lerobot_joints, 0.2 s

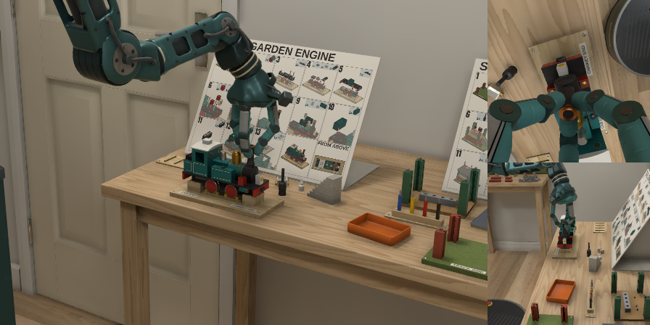R joints -2 16 83 -24 -68 -141, 523 -26 923, -2 0 -100, -82 57 2, 8, tips 0 -13 153, 10 6 153, -10 6 152. Torso joints 836. Base. Camera -600 -1058 1433, 69 64 -33, 69 -73 2
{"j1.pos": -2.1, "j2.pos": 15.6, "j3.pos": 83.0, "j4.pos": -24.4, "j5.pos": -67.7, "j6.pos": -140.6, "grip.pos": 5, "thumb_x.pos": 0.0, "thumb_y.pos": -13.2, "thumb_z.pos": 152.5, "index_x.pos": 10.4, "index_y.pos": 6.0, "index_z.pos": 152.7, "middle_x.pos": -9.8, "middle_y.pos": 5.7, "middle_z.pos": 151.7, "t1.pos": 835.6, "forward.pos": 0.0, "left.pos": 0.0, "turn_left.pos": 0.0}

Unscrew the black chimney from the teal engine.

{"j1.pos": 1.3, "j2.pos": 13.5, "j3.pos": 86.0, "j4.pos": -9.5, "j5.pos": -60.8, "j6.pos": -165.7, "grip.pos": 0, "thumb_x.pos": 0.0, "thumb_y.pos": -2.3, "thumb_z.pos": 147.3, "index_x.pos": -4.3, "index_y.pos": -2.8, "index_z.pos": 143.7, "middle_x.pos": 2.1, "middle_y.pos": -1.3, "middle_z.pos": 144.6, "t1.pos": 835.6, "forward.pos": 0.2, "left.pos": 0.0, "turn_left.pos": 0.0}
